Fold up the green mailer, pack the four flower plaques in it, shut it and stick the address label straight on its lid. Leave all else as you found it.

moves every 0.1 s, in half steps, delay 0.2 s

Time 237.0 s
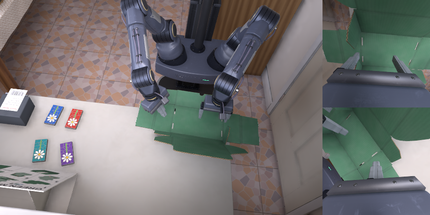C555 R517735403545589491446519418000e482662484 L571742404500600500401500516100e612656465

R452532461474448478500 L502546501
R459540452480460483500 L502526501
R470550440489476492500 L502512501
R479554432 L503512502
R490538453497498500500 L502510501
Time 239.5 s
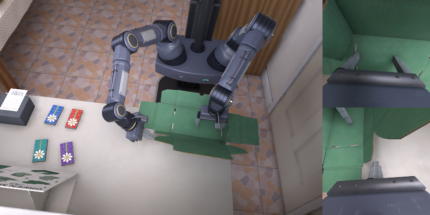C555 R509751386562578498489506401000e476689464 L571755403500600500401500516099e610659461

R527476550494504511500
R534470558495506516500
R539468552494506521500
R547468540492506521500
R553470532492506521500
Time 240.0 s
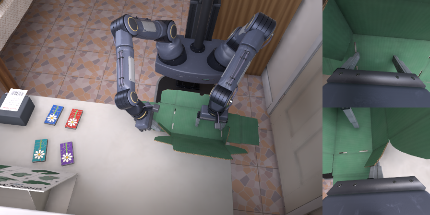C555 R516746396553584492484500401000e477673475 L571755403500600500401500516099e610660461

R560480520491506518500
R566490509489506514500
R568504496490506507500
R566518485490506500500
R558534476493502492500
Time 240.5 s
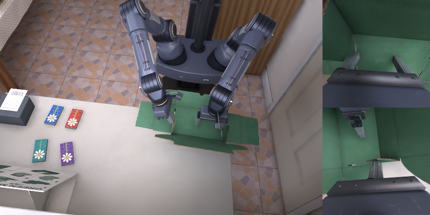C555 R532742400540590481479488403000e486662481 L571755403500600500401500516099e610660461

R545540474496500492500
R526528482
R508508496
R484488521500500503500
R466476539501500506500
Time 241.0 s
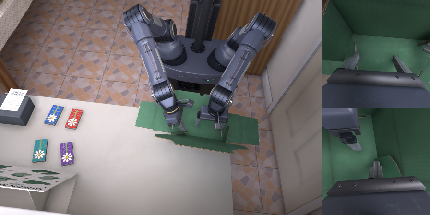C555 R541749396543587478478486403000e488666475 L571755403500600500401500516099e610659461

R450474543505500506500
R441478536506498505500
R434484525505498504500
R430488520
R427502530503500502500
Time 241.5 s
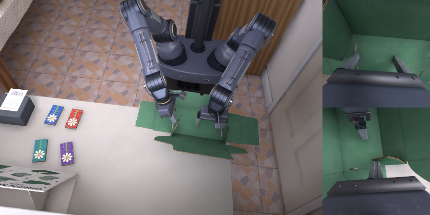C555 R529744404540590481479488403000e484660484 L571755403500600500401500516099e610660461

R430516543504504501500
R447516550517520498500
R464506551530536497500
R479496552540548497500
R488492553544556495500
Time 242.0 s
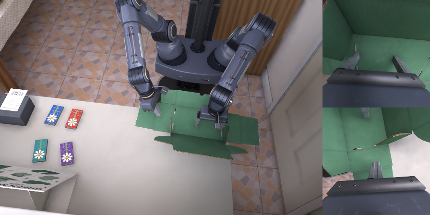C555 R513746415538591486466500406000e479658492 L571755403500600500401500516099e610660461

R495494554541560496500
R498498556535562496500
R504504558526564499500
R509512562516568502500
R515520566505572506500
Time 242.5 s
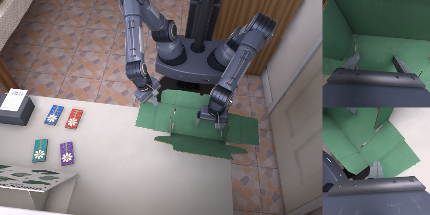C555 R511745429537593495424527441000e483652499 L571755403500600500401500516099e610660461

R519526567497574508500
R523528565493572510500
R526526555494566511500
R542518524495548506500
R552506487498528503500
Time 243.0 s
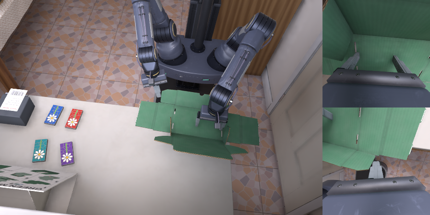C555 R516752445521595475402521498000e490645517 L571755403500600500401500516099e610660461

R537486460503512500500
R491500506500496500500 L501500498
R479508524 L500500500500500500500
hold
hold
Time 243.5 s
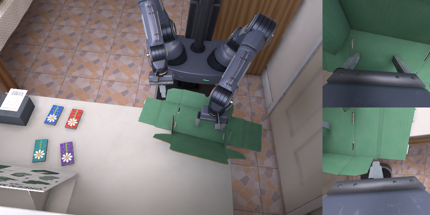C555 R519753446517594472402520507000e491645517 L571755403500600500401500516100e610660461

hold
R500500517500514500540 L502506501
R499500534503526500540 L502510501
R514502541503522500540 L502516501
R532506534500510500540 L502520501
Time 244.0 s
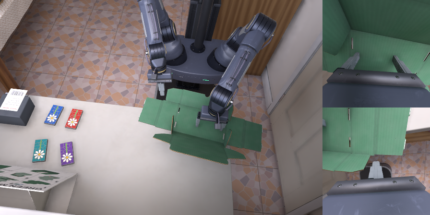C555 R519753449515594471403520516000e491644520 L571755403500600500401500516099e610660461

R550508507500502500540 L502522501
R556506479
R542500461
R518492459
R497474458501500498500
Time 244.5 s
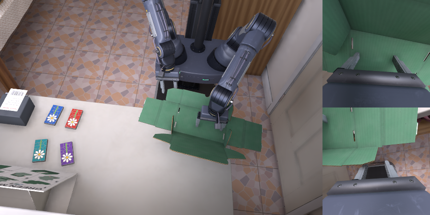C555 R529754449514595471404520520050e494644514 L571755403500600499401500516099e610660461

R486460455504500498500
R488458449508500496500
R502464444512498494500
R520470440510498493500
R536472439509500492500 L502522504
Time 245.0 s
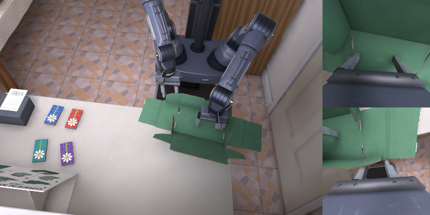C555 R528746437516596477404521521050e494645509 L571755403500600499401500516099e610660461

R553480450509500492500
R565490457505500486500
R578500469498500479500
R579512482493500472500
R566532505495500474500
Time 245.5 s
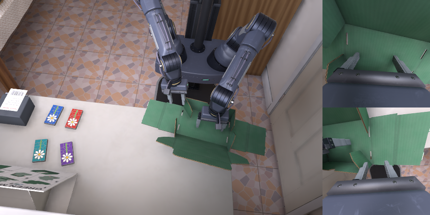C555 R540743426525596485406528521050e497648496 L572755402500600499401500515099e610660461

R554536515494498475500
R532524514496498485500
R509508504
R478492489501502508500
R452482477504502518500
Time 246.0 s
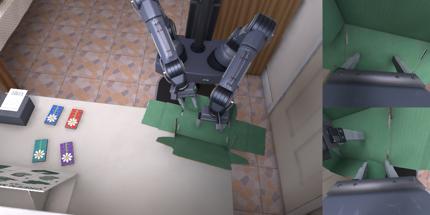C555 R551750427540590482412543519050e495651492 L572755402500600499401500515099e610660461

R437478480506502522500
R428482489506502522500
R428484503504502515500
R428488513498500506500
R419494521486498495500
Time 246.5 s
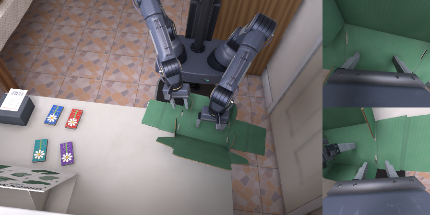C555 R536745424525596485407528522050e495649495 L572755402500600499401500515099e610660461

R411496525474496488500
R408498526466496485500
R411498525463496482500
R423500522468502479500
R429500521474508475500
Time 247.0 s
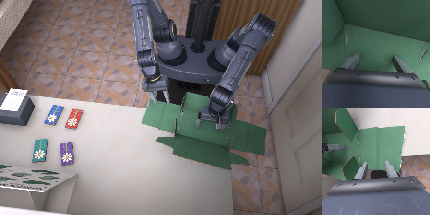C555 R514744429535587466410542512050e485647513 L572755402500600499401500515099e610660461

R444500515479514472500
R453500512482520467500
R462500511483526462500
R468500509488526463500
R481500506492516477500
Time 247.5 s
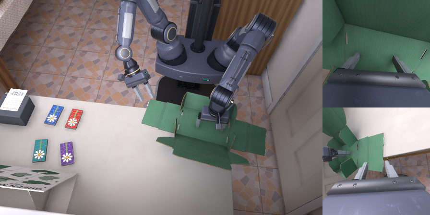C555 R499745434550567444427567514050e479649520 L572755402500600499401500515099e610660461

hold
R502498501498502499500
hold
R500498500500500500500
hold
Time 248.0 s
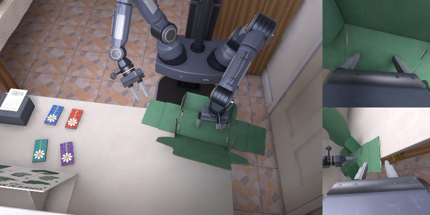C555 R496745434551559438435574517050e477650520 L572755402500600499401500515099e610660461

hold
hold
hold
R502500501
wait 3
R535526496498502493500
R571554489495504486500
R589566482496504489500
